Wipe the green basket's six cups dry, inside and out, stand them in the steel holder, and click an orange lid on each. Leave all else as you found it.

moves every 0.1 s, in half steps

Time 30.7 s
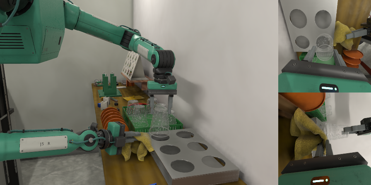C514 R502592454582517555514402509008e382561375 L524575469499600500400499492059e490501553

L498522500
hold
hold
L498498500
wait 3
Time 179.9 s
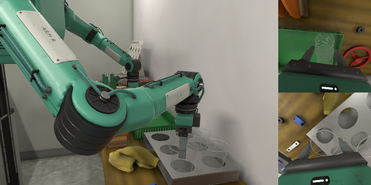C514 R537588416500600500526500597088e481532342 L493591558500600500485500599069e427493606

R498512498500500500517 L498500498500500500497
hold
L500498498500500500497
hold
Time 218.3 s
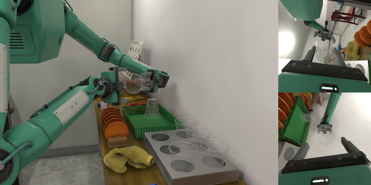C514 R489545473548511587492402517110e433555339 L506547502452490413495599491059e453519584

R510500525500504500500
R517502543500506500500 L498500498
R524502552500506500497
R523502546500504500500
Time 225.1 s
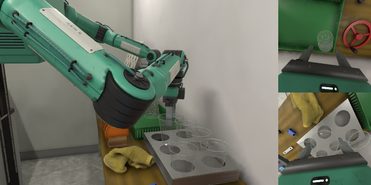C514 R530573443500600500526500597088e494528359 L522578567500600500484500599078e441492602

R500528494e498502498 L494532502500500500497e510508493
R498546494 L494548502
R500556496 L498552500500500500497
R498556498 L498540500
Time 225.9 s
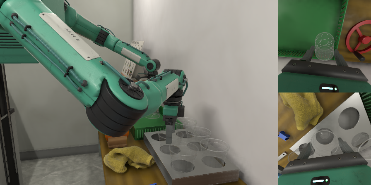C514 R531589443500600500526500597088e490532360 L521591568500600500485500599066e443496600

R498502496500500500500 L498498498500500500497
L500498498
L500498498500500500497
hold
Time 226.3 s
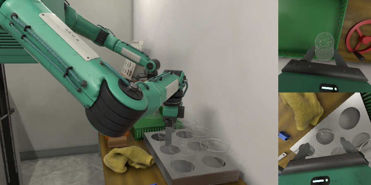C514 R530590443499600500526500597105e490532360 L521591568500600500485500599063e443496600

R498494498
R498480498 L498496498502500500497
R496462498500498500497
R480442495500492500500 L498498498500500500500
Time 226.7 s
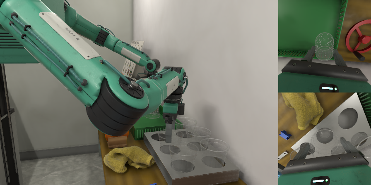C514 R530586443499600500526500597105e491531359 L521591568500600500485500599060e443496600

R457436491500486500500 L498498498500500500497
R431464487500476500497e496490468
R409498485500466500500
R401512483500464500497
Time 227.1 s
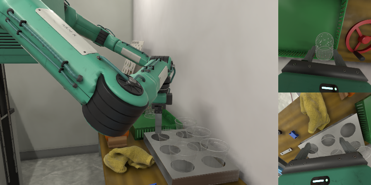C514 R516578441500600500508500600099e489529353 L521591568500600500485500599059e443497600

R407514485500466500500 L498494498500500500497
R429510487500474500497 L498478498
R451506492500482500500 L500458498
R476502496500492500497 L500428498
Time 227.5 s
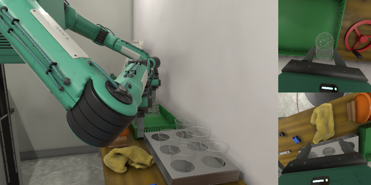C514 R500580438500600500487500599093e485531348 L521587568500600500485500599058e442495601

R492500497500498502500 L498404498
R498498498500500502497 L498392500e489458515
L498396500e491458513
R500498498500500500497 L498420498
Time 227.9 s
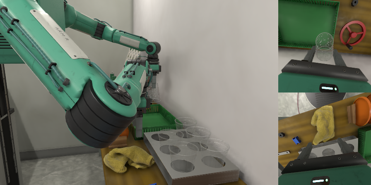C514 R499581438500600500486500599087e485532347 L521567568500600500485500599058e439486604

L498446498
R498500498500500500497 L500472496
hold
R498500498500500500497 L498498498
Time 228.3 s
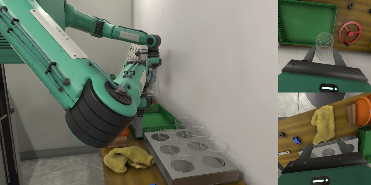C514 R499581438499600500486500599081e485531347 L521558568500600500485500599058e438484605

hold
R498498498502500500497
hold
R498498498500500498497
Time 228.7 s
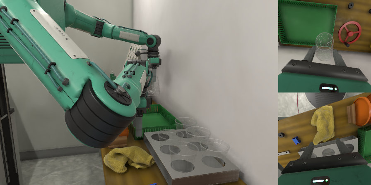C514 R499581438499600501486499599075e484531347 L521558568500600500485500599058e438484605

hold
R500498498500500500497
hold
R498498498500500500497
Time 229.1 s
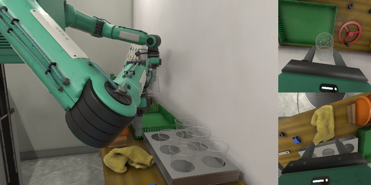C514 R500581438500600500486500599069e484531347 L521558568500600500485500599058e438484605

hold
R498500498500500500489
R498510498
R498524498
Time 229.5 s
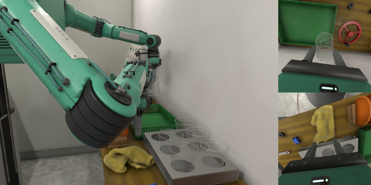C514 R499582438500600500486500599055e484532348 L521558568500600500485500599058e438484605

R500546498
R500572496e486514503
R498580496e484516505
R498572498e484520507
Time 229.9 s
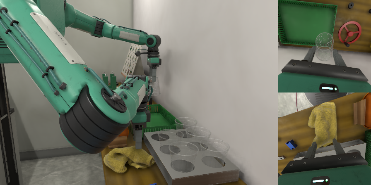C514 R500596438499600500486500599055e481535348 L521558568500600500485500599058e438484605

R498564498e486518507
R498556498
R498542498
R498528498
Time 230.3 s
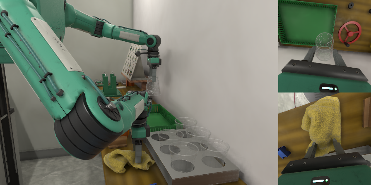C514 R499608438499600500486500599055e478539350 L521558568500600500485500599058e438484605

R498516498
hold
hold
R500500498500500500490
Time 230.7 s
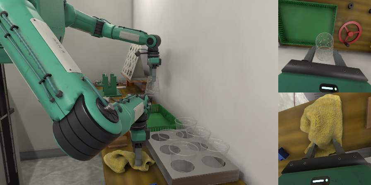C514 R499610438500600500486500599055e478539350 L521558568500600500485500599058e438484605

R500500498500500500490
R498500498502500500490
R498500498502500500490
R498500498500500500490
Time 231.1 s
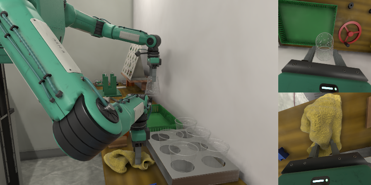C514 R500610438500600500486500599035e478539350 L521558568500600500485500599058e438484605

R498500498500500500490
R498500498502500500490
R498500498502500500490
R498500498500500500490
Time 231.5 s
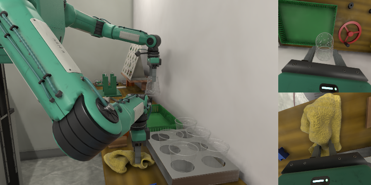C514 R500610438500600500486500599019e478539350 L521558568500600500485500599058e438484605

R498500500500500500490
R498502500500500500491
R498502498500500500492
R498500498502500500492
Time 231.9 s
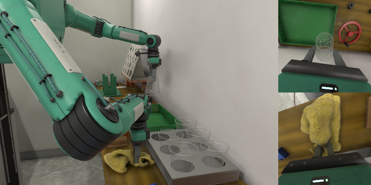C514 R500610438500600500486500599014e478539350 L521558568500600500485500599058e438484605

R498500498502500500493
R498500498500500500493
hold
R498496498
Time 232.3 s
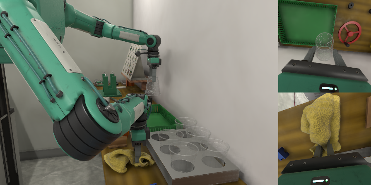C514 R500610438500600500486500599014e478539350 L521558568500600500485500599058e438484605

R498484498
R498466498
R498438498
R498418498
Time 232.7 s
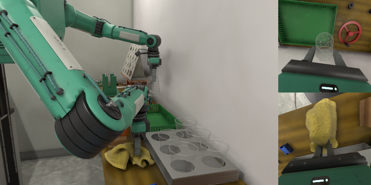C514 R499600438500600500486500599013e479538349 L521558568500600500485500599058e438484605

R498410498e525472492
R500416498e527470492
R500436498500500502500
R498460498
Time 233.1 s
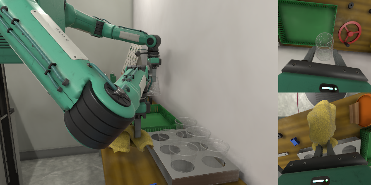C514 R500584438500600500486500599013e484532347 L521558568500600500485500599058e438484605

R498480498
hold
R498500498
R498500498502500500500
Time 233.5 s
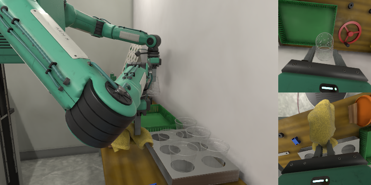C514 R500583438500600500486500599013e484532348 L521558568500600500485500599058e438484605

hold
hold
L498498496
R496494502506502498500 L495498484494498502500
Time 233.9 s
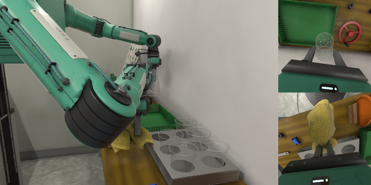C514 R499583438500600501487499599013e484532347 L521558568499600499485500599058e438484605

R494486506512506493500 L492496471488498507500
R495478510519512491500 L486494451481498513500
R493470515525518488500 L481496433475498520500
R491468519529520486500 L478496423472496522500
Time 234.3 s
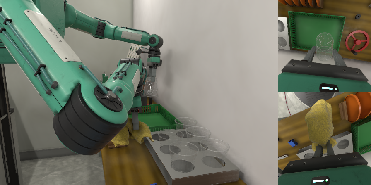C514 R499579441507599512495488599013e481533343 L519557558490599486482512598058e441486603

R491468521529520484500 L480492421469496520500
R491466519529520484500 L481492425469496520500
R491464519531520486500 L479492425470496522500e527516484
R493464519531520486500 L478492423470496522500
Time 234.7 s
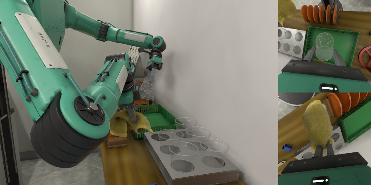C514 R497571446522593531507467594013e474536339 L514556541475590463476531592058e446490601

R493464519531520486500 L481490425469496520500
R491464519531520486500 L481490429469498520500
R489464519531518484500e465516488 L481490433470498522500
R491464521533516484500 L483490437470496522500
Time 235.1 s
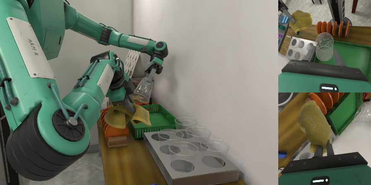C514 R495563451539579547515444581013e466540336 L510554524461571441466548581058e449495597

R492464523535512485500 L486490443469496520500
R490464525535508485500 L486490449469496520500
R486464527535504485500 L487490453470496522500
R486464527537502487500 L489490459472496522500e513526481
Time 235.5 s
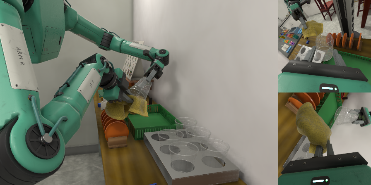C514 R493555457549560563513423563012e455544334 L508552513453548426454559567058e452502593

R486466527537500487500 L491490463471496520500
R486468529537496485500 L492488469469496520500
R486468529537492485500 L490488473470496522500
R484468529535490487500e466510496 L492488476470496522500
